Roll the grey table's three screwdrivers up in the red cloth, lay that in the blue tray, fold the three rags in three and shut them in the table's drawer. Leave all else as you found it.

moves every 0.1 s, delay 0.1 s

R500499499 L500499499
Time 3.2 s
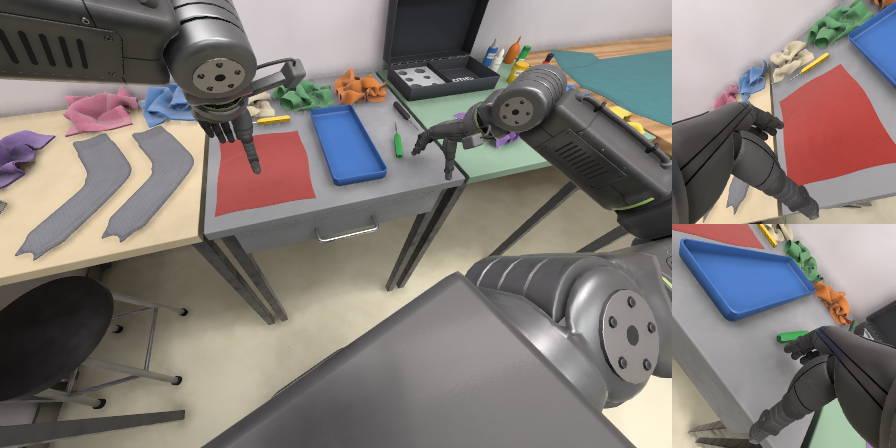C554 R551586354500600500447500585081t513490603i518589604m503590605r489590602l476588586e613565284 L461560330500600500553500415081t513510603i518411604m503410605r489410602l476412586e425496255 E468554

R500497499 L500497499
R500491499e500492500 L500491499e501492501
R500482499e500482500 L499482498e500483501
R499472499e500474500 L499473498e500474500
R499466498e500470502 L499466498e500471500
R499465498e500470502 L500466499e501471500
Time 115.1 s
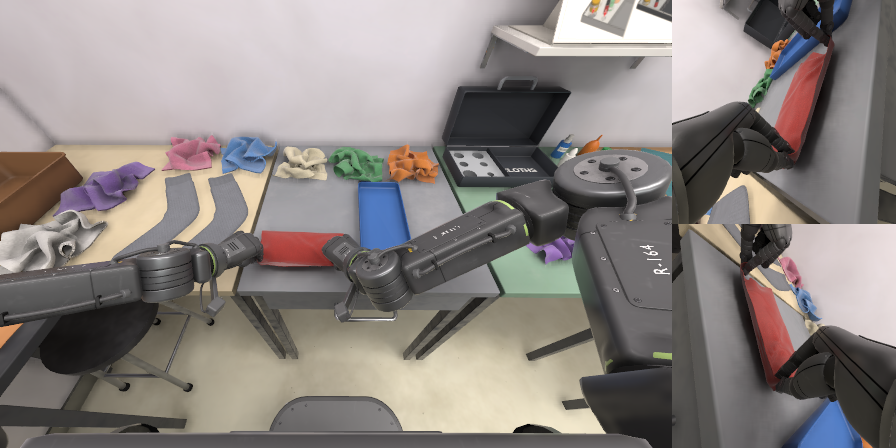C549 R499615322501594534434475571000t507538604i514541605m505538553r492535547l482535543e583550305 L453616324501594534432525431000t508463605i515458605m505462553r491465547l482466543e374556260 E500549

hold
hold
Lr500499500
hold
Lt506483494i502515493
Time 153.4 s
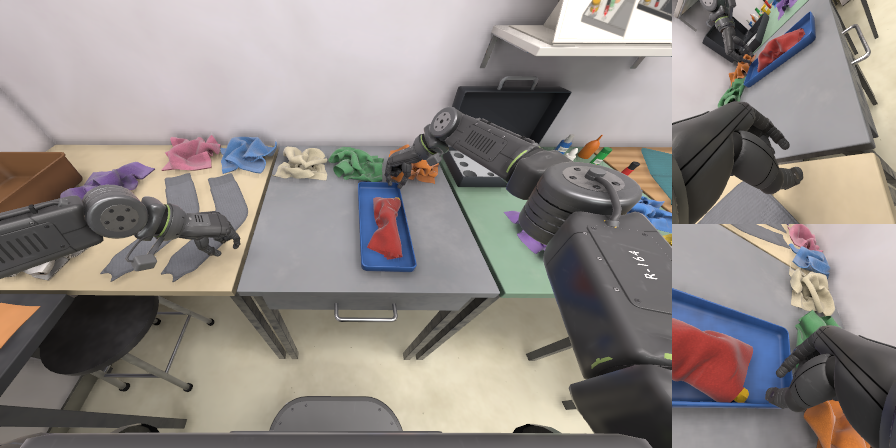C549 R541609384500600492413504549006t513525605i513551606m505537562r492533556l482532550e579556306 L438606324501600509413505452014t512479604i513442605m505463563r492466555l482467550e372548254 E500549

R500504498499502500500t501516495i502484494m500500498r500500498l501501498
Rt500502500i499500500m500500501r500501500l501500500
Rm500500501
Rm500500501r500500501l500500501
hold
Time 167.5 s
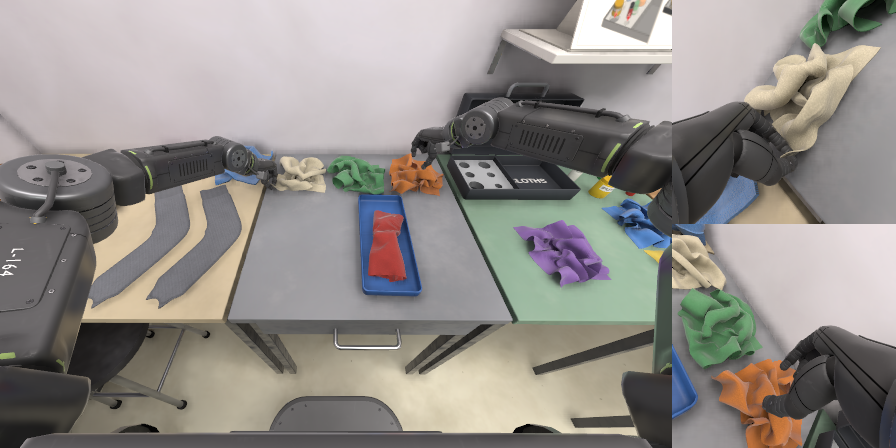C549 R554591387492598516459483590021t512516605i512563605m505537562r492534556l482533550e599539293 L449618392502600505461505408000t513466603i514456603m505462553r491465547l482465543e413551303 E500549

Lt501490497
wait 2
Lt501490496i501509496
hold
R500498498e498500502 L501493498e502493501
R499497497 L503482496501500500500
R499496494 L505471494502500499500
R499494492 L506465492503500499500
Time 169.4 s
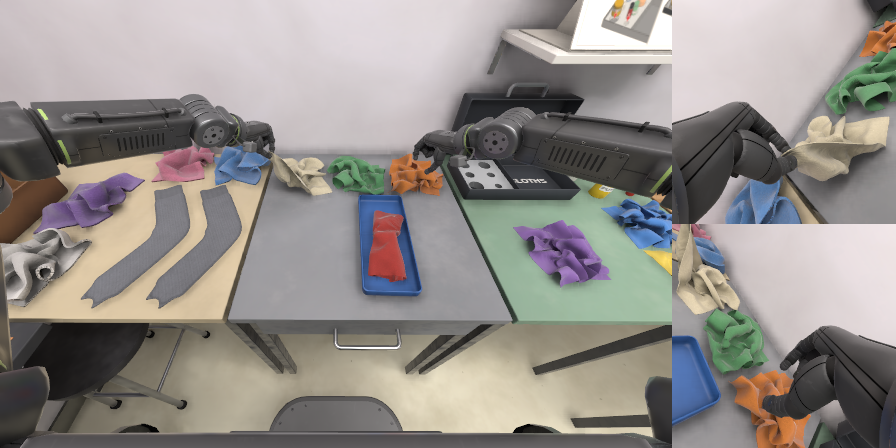C549 R552587376485596525451471582021t512516605i512563605m505537562r492534556l482533550e609538283 L456584385512596526460529413000t513466603i514456603m505462552r491464547l482465543e400531292 E500549

R496495474507492504500 L509454481511503495500
R496496474507492505500 L509453480510502494500
R496497474506492506500 L508454479510502494500
R497497473506493506500 L508454478510502494500
R497497473506493506500 L508455476510503495500
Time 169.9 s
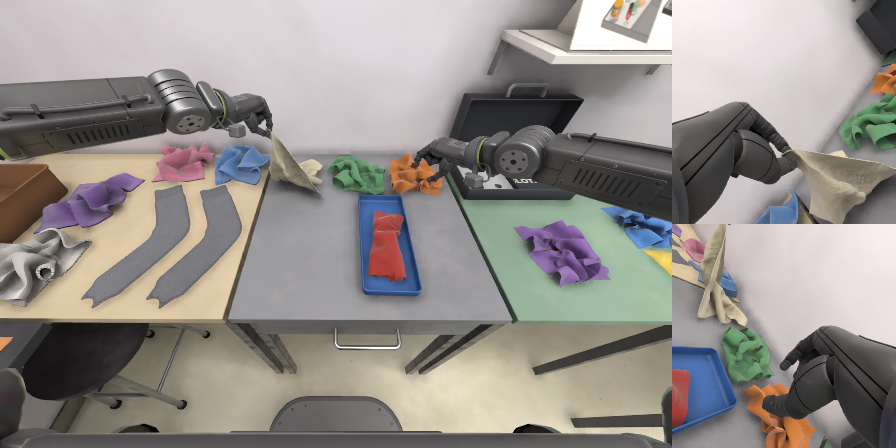C549 R551585366476592532445460573021t512516605i513563605m505537562r492534556l482533550e616541275 L460565378520590540460544420000t513466603i514457603m505462552r491464547l482465543e393528285 E500549

R496496473507493506500 L508457475510503495500
R496497473507493506500 L508460474510503495500i502509497
R496496473507493505500 L507462474510502494500e488499484
R495497473506492505500 L506465473509502495500
R495496473505490506500 L505468472508502495500t502489496i501509496
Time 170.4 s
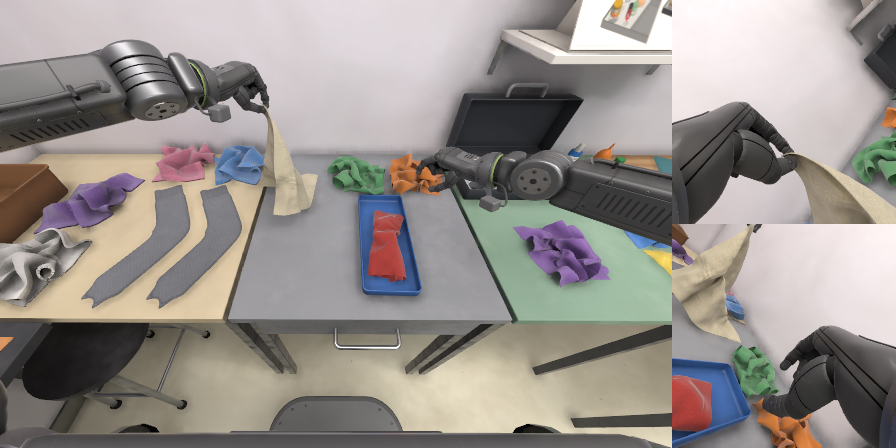C549 R549584356466586537442449564021t512516605i512563605m505537562r492534556l482533550e622547266 L463548369527581551461558428000t513466603i515457604m505462552r491464547l482465543e387527278 E500549

R495496473505489507500 L505471470507502496500
R495495473505489507500 L504473469507502496500
R495494474506490506500 L504475468506502496500
R495494475506490506500 L503478468506502497500
R495495480 L502484474504502497500
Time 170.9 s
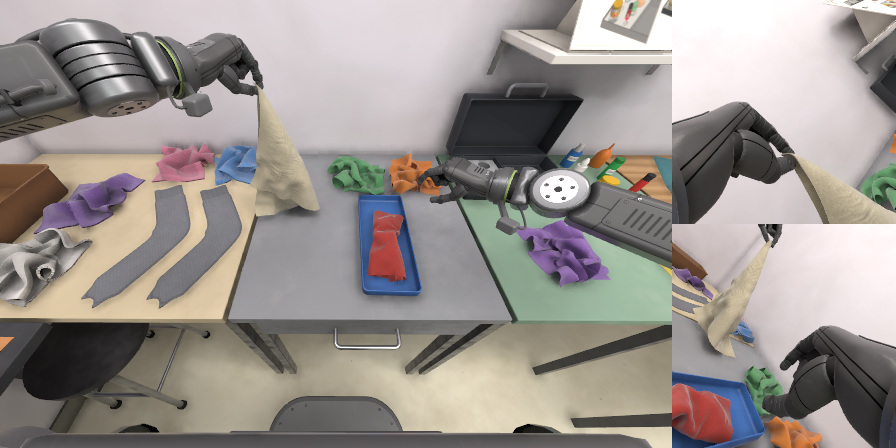C549 R547582345454580538439440551021t512516605i512563605m505537562r492534556l482533550e625553257 L465535358533574559463568436000t512465603i514457604m505462552r491464547l482465543e383528271 E500549

R497497488502495503500 L501490484
L500496493501501499500
R499499498
hold
hold
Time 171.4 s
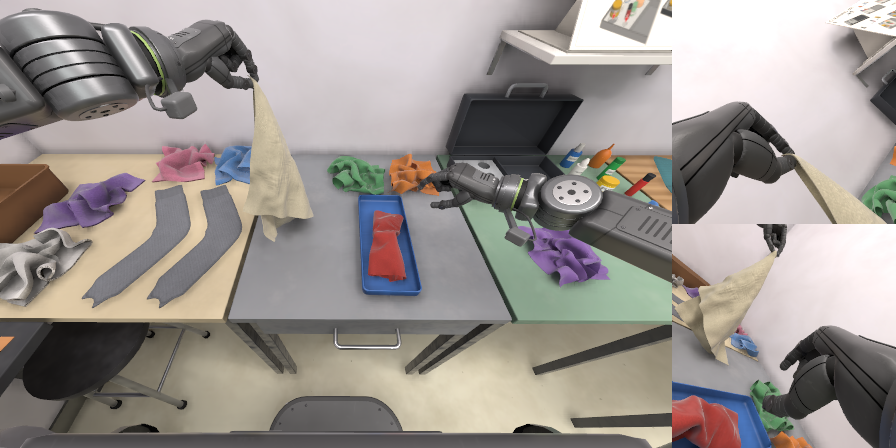C549 R546581341448577537438436545021t512516605i512563605m505537562r492534556l482533550e626555254 L466531351536571561464571439000t512465603i514457604m505462552r491464547l482465543e381529268 E500549

L500499498
hold
hold
hold
R499499499 L499499498
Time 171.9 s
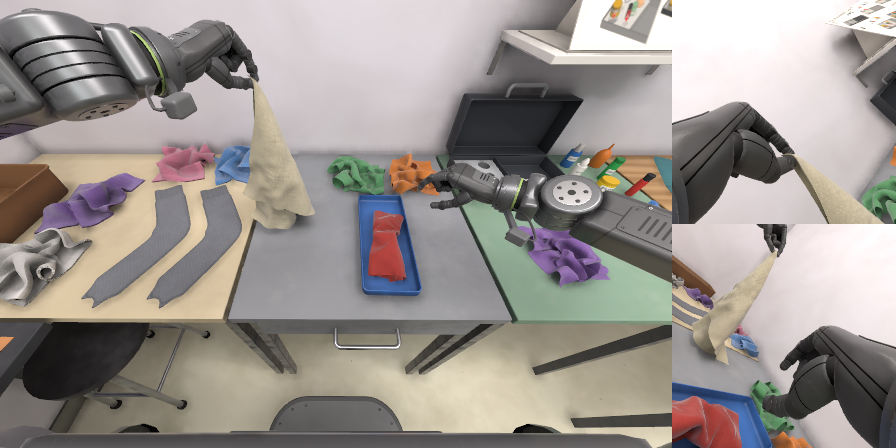C549 R546581340448577537438436545021t512516605i512563605m505537562r492534556l482533550e626555254 L466531351536571561464571439000t512465603i514457604m505462552r491464547l482465543e381529268 E500549

hold
hold
L500499499
hold
hold
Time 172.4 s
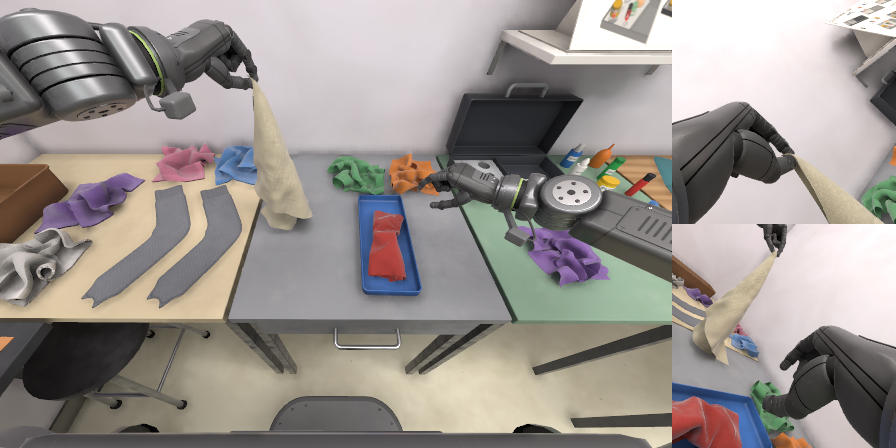C549 R546581340448577537438436545021t512516605i512563605m505537562r492534556l482533550e626555254 L466531351536571561464571439000t512465603i514457604m505462552r491464547l482465543e381529268 E500549

hold
hold
hold
hold
hold
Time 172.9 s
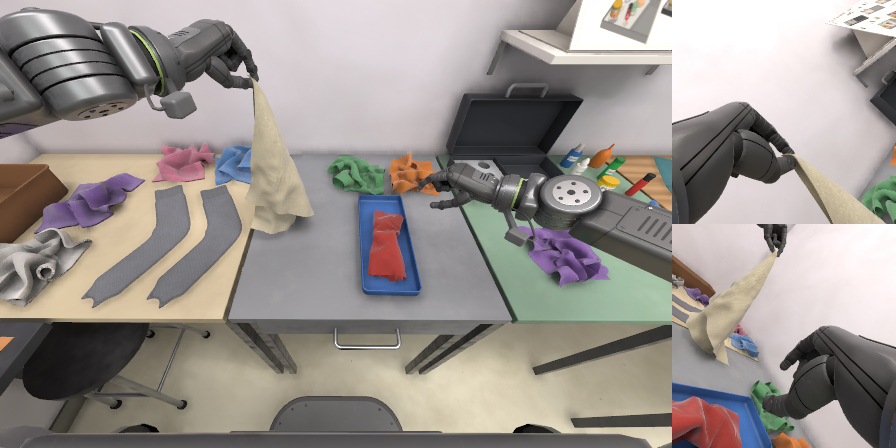C549 R546581340448577537438436545021t512516605i512563605m505537562r492534556l482533550e626555254 L466531351536571561464571439000t512465603i514457604m505462552r491464547l482465543e381529268 E500549

hold
hold
hold
hold
hold
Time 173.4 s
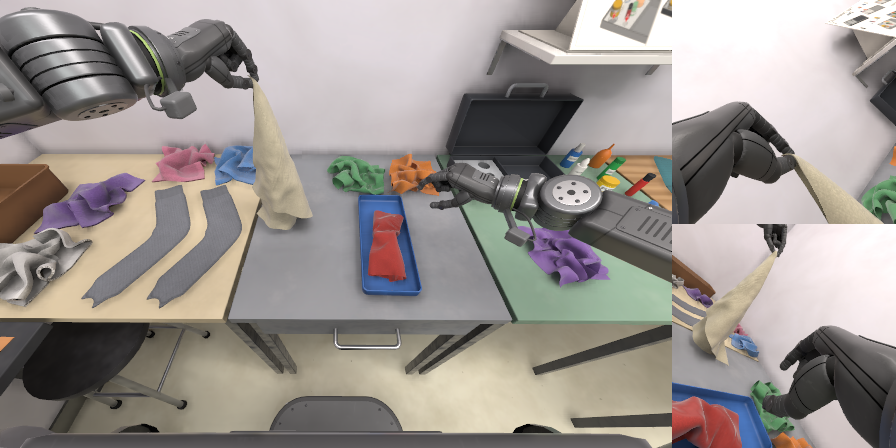C549 R546581340448577537438436545021t512516605i512563605m505537562r492534556l482533550e626555254 L466531351536571561464571439000t512465603i514457604m505462552r491464547l482465543e381529268 E500549

hold
hold
hold
hold
hold
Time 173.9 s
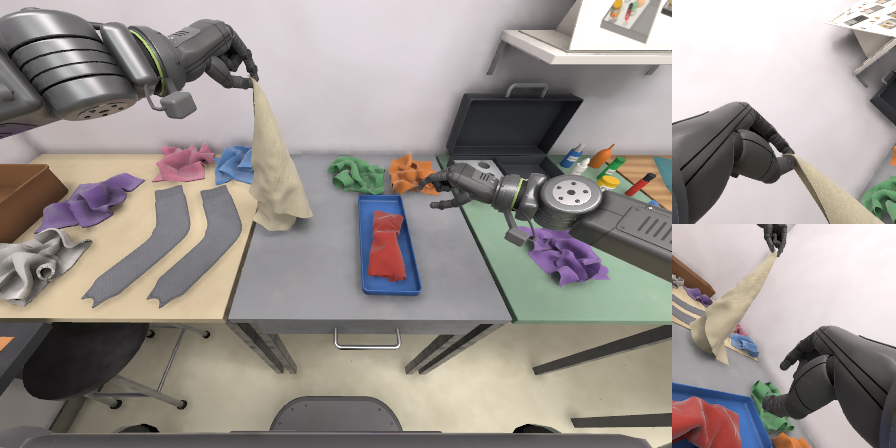C549 R546581340448577537438436545021t512516605i512563605m505537562r492534556l482533550e626555254 L466531351536571561464571439000t512465603i514457604m505462552r491464547l482465543e381529268 E500549

hold
hold
hold
hold
hold
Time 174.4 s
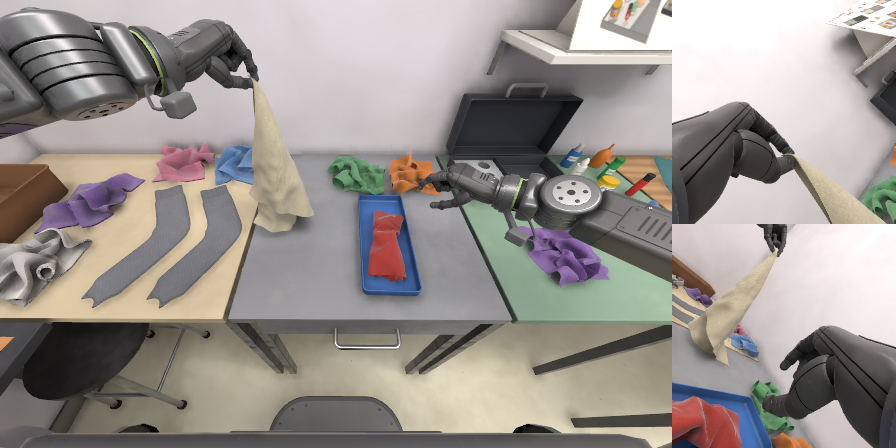C549 R546581340448577537438436545021t512516605i512563605m505537562r492534556l482533550e626555254 L466531351536571561464571439000t512465603i514457604m505462552r491464547l482465543e381529268 E500549

hold
hold
hold
hold
R499500499501501500500 L499498499
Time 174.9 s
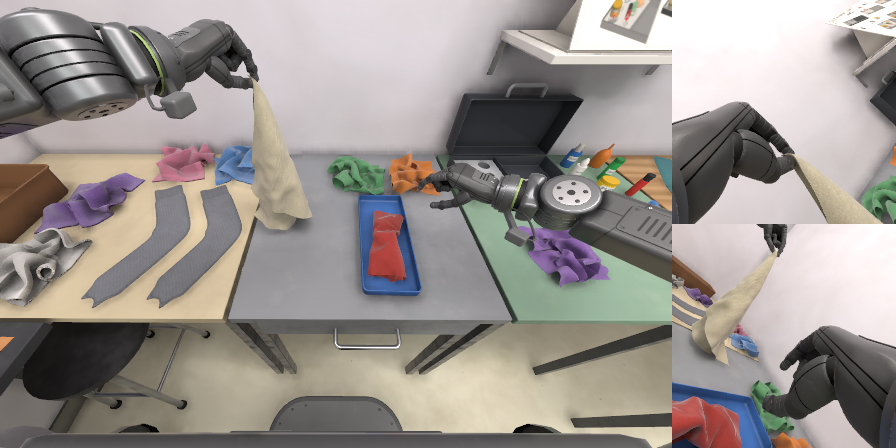C549 R546581340448577537438436545021t512516605i512563605m505537562r492534556l482533550e626555254 L466531351536571561464571439000t512465603i514457604m505462552r491464547l482465543e381529268 E500549

R498501498503505502500 L496492498502497499500
R496502498504510503500 L493485498504494498500
R495502498506515505500 L490479497506491497500
R493503497507518505500 L488475498508489497500
R492503497508519506500 L487472498508488497500e500496497
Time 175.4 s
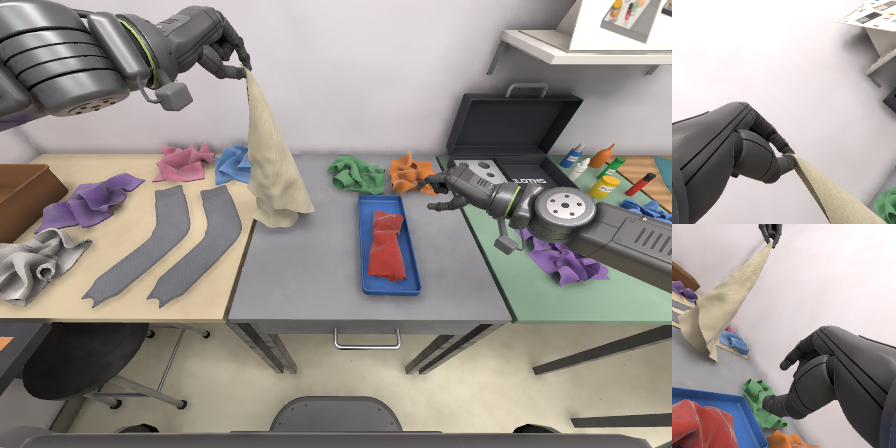C549 R545582340450573546446432548021t512516605i512563605m505537562r492534556l482533550e626556253 L464527351533567566469574440000t512465603i514457604m505462552r491464547l482465543e380529267 E500549

R492503497508520506500 L487472498509487497500e501494498
R492504497508520507500 L488471498509488497500
R492504497508520507500e496507513 L488472498509488497500
R492504497508519506500e495507517 L488474498508489497500
R493503497507517505500 L489477498507490497500
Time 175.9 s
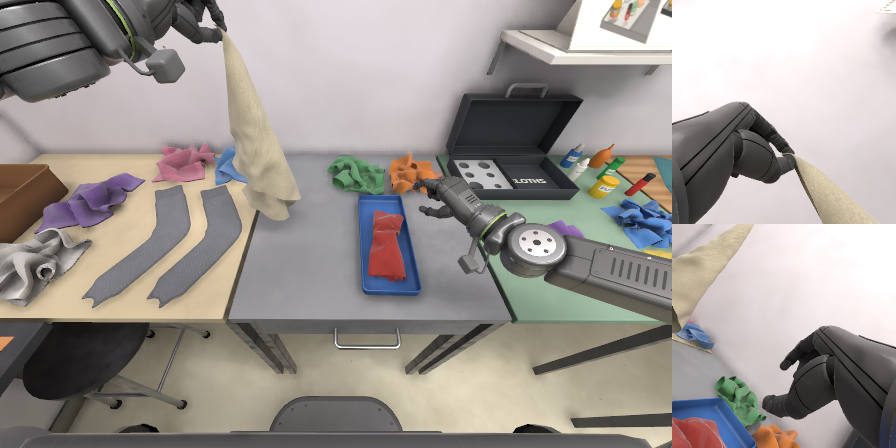C549 R542583340459562567467422553021t512516605i512563605m505537562r492534556l482533550e626557254 L459515351524558578482582445000t512465603i514457604m505462552r491464547l482465543e380527266 E500549

R496501498505512503500 L493483498505493498500
hold
R499500499 L499496499
hold
hold
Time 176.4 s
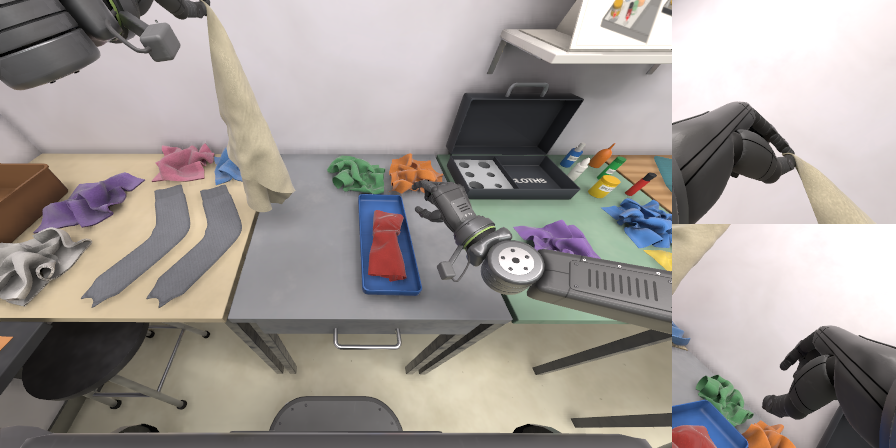C549 R541583340466557575476418552021t512516605i512563605m505537562r492534556l482533550e624559259 L456509351519553583488585449000t512465603i514457604m505462552r491464547l482465543e381526266 E500549

hold
hold
hold
L500500499
hold
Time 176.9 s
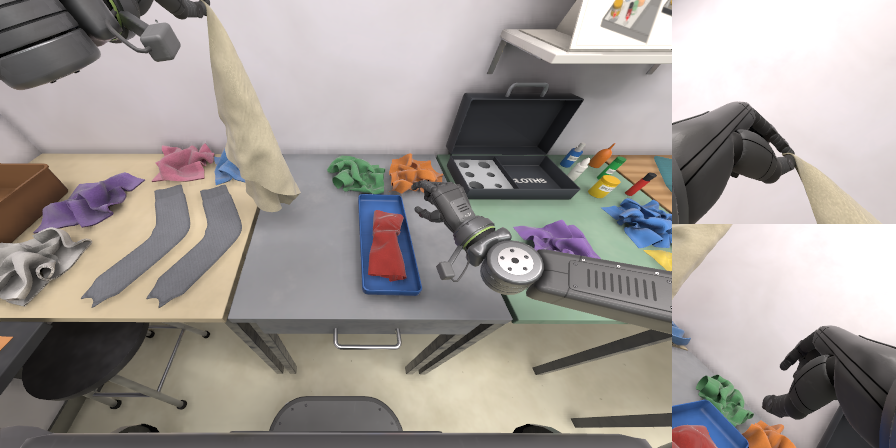C549 R541583340466557575476418552021t512516605i512563605m505537562r492534556l482533550e624559259 L456510351519553583488585449000t512465603i514457604m505462552r491464547l482465543e381526266 E500549

hold
B499500500
B494500500
B485499500
B474498499
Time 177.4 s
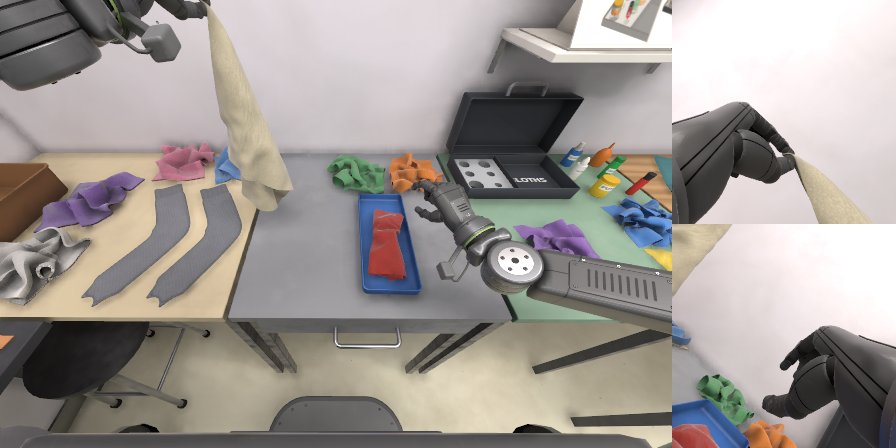C549 R541584340466558575476418552021t512516605i512563605m505537562r492534556l482533550e624559258 L456510351519553583488585448000t512465603i514457604m505462552r491464547l482465543e381526266 E500549

B464498499
B455498499
B447497499
B440497498
B435496498
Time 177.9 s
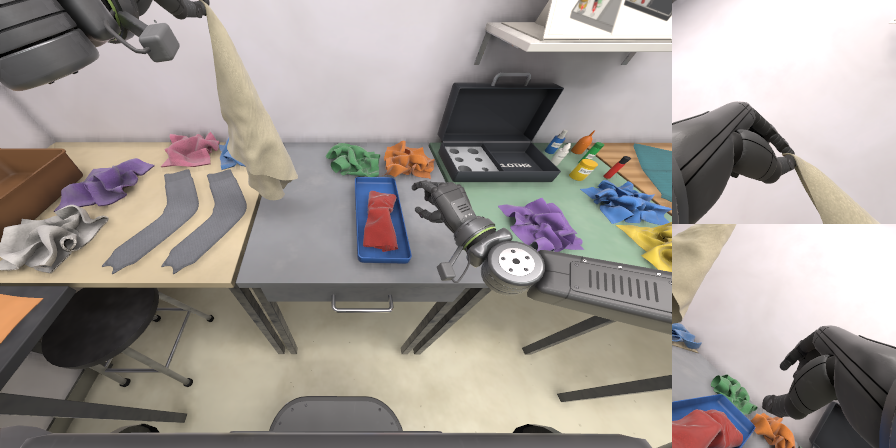C549 R541583340466557575476418552021t512516605i512563605m505537562r492534556l482533550e624559261 L456510351519553583488585448000t512465603i514457604m505462552r491464547l482465543e381526269 E500549

B431496498
B429496498
B429497498
B430496499
B433496499
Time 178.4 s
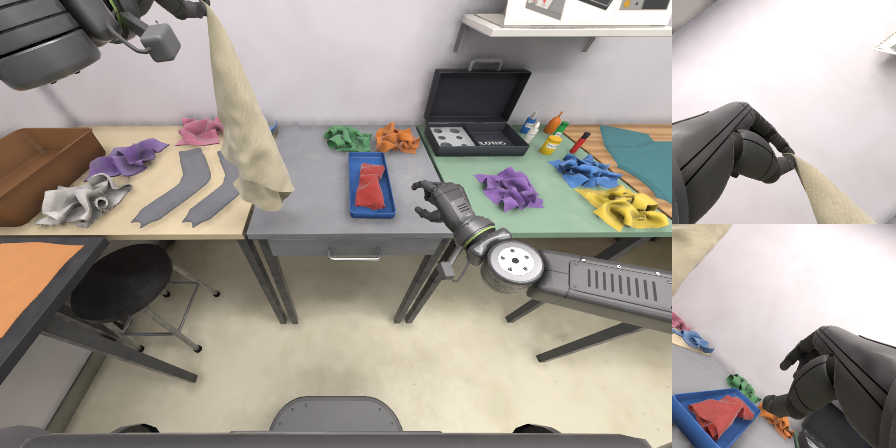C548 R541583340466557575476418552021t512516605i512563605m505537562r492534556l482533550e624559263 L456510351519553583488585449000t512465603i514457604m505462552r491464547l482465543e381526270 E500549

B437496498
B443497498
B450497499
B458498499
B467498499
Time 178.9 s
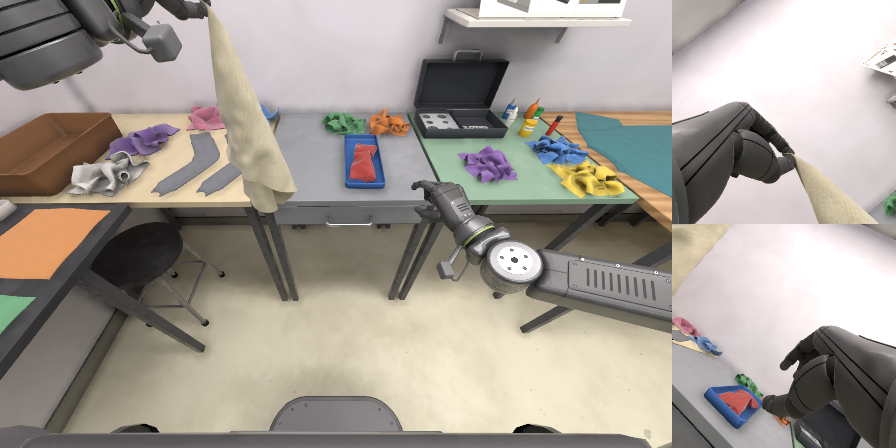C548 R541583341466557575476418552021t512516605i512563605m505537562r492534556l482533550e624559262 L456510352519553583488585449000t512465603i514457604m505462552r491464547l482465543e381526270 E500549

B478499499
B489499500
hold
hold
hold
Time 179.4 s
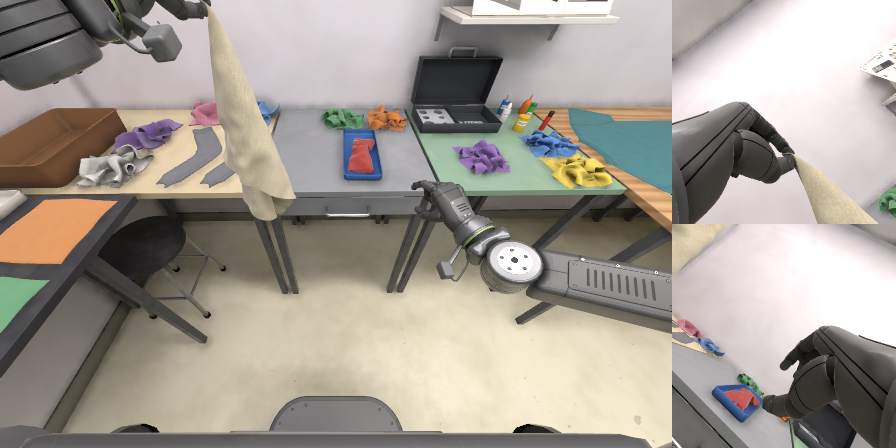C549 R541583341466557575476418552021t512516605i512563605m505537562r492534556l482533550e624559259 L456510352519553583488585448000t512465603i514457604m505462552r491464547l482465543e381526267 E500549

hold
hold
hold
hold
hold
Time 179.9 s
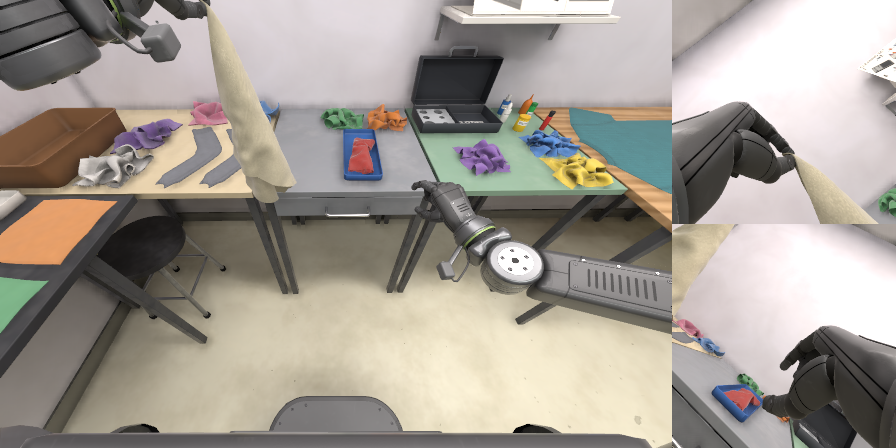C549 R541583340466557575476418552021t512516605i512563605m505537562r492534556l482533550e624559259 L456510351519553583488585449000t512465603i514457604m505462552r491464547l482465543e381526267 E500549

hold
Rt513506500i500507500m500499504r500500501
Rt534521494i501526497m499508525r500498512l500500504
Rt544540481i504548484m498543543r497520539l497506525
Rt533553467i508545481m498581527r494563541l489535537
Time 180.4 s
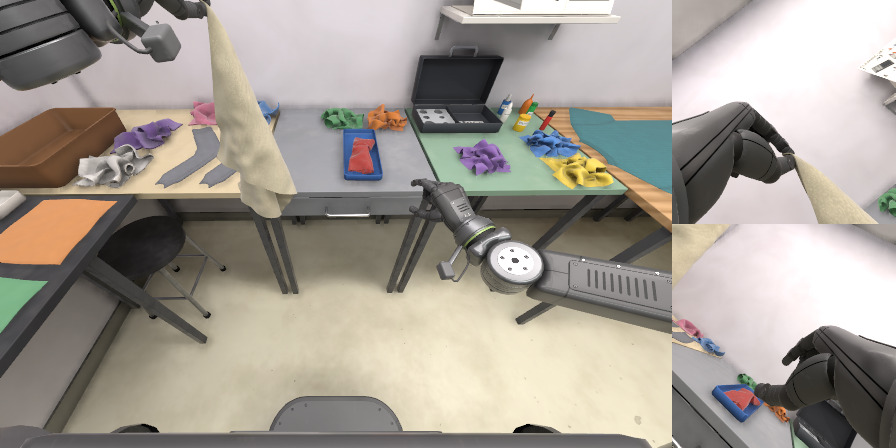C549 R541583340466557575476418552020t534526604i513578605m504538577r492532562l482533553e624559259 L456510351519553583488585449000t512465603i514457604m505462552r491464547l482465543e381526267 E500549

Rt503555461i507530482m500582502r494588513l481563521
Rt488538472i507514488l485561501
Rt489519484i503504496m501518488r500528488l494533491
Rt496505496i501494504m500505495r500505496l500511493
Rt502499501i499475512m500487507r501491506l501501499
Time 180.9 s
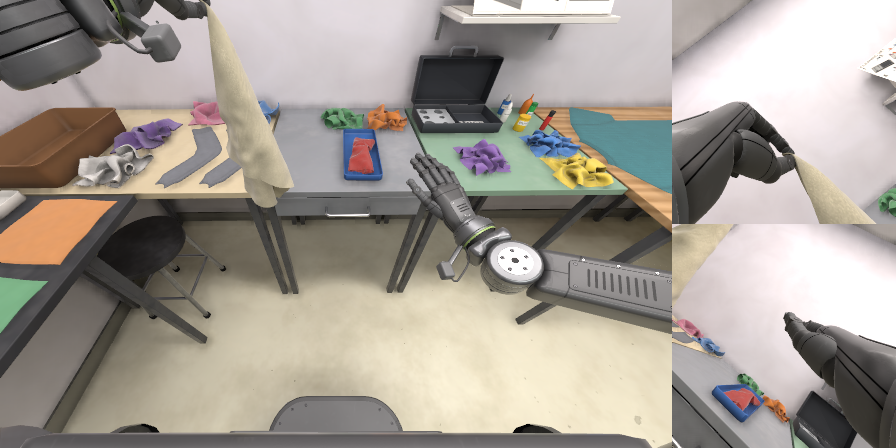C549 R541583340466557575476418552022t549586562i522618584m504624591r486617587l465595578e624559259 L456510351519553583488585448000t512465603i514457604m505462552r491464547l482465543e381526267 E500549

Rt504496504i498459508m500464510r502474509l503489505
Rt503496504i498460500m500452504r503458504l506472505
Rt503496503i499473493m500461496r502460497l507465499
Rt502497502r501476494
Rm500492496
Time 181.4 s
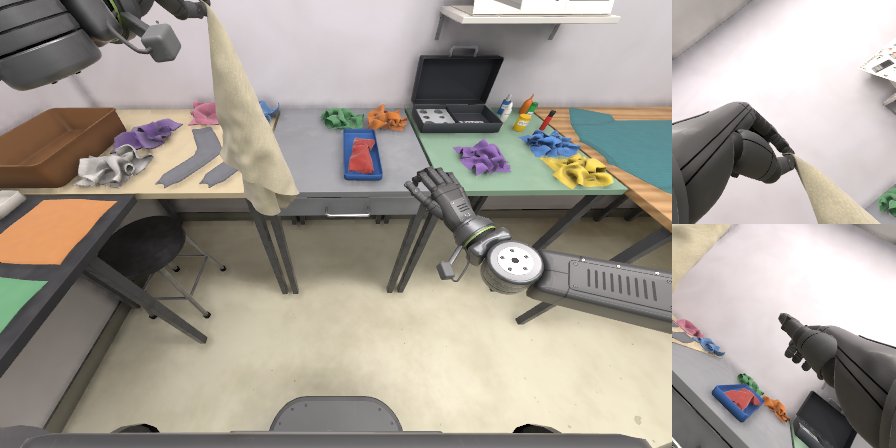C549 R541583340466557575476418552000t553582566i519570590m504575596r489572592l472565581e624559259 L456510351519553583488585448000t512465603i514457604m505462552r491464547l482465543e381526267 E500549

Rr500496498l500496497
Rr500498498l500498498
hold
hold
hold
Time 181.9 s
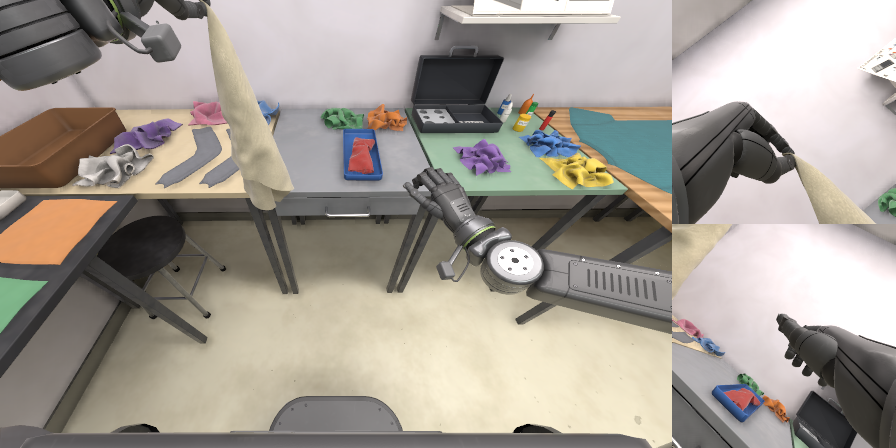C549 R541583340466557575476418552000t554580567i520568588m504570593r489566589l473558576e624559259 L456510351519553583488585448000t512465603i514457604m505462552r491464547l482465543e381526267 E500549

hold
hold
hold
hold
hold
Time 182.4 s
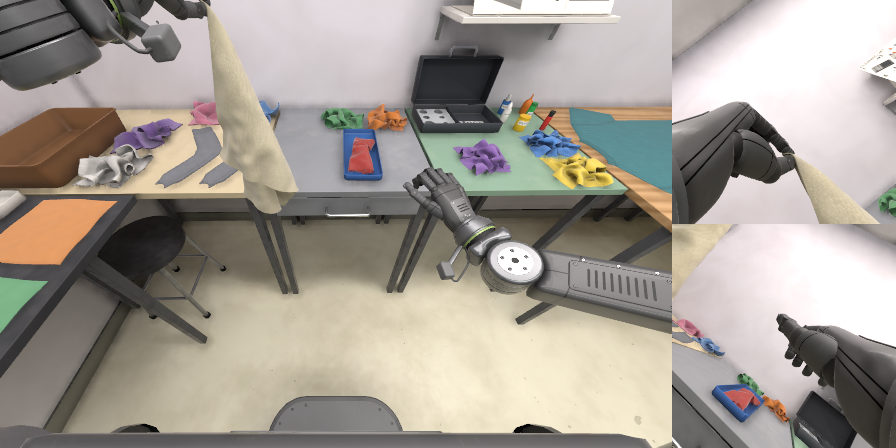C549 R541583340466557575476418552000t554580567i520568588m504570593r489566589l473558576e624559259 L456510351519553583488585448000t512465603i514457604m505462552r491464547l482465543e381526267 E500549

hold
hold
hold
hold
hold
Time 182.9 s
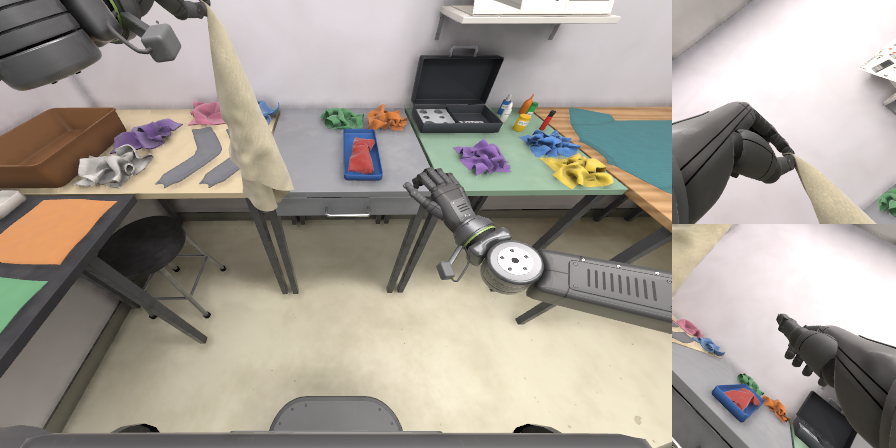C549 R541583340466557575476418552000t554580567i520568588m504570593r489566589l473558576e624559259 L456510351519553583488585448000t512465603i514457604m505462552r491464547l482465543e381526267 E500549

hold
hold
hold
hold
hold
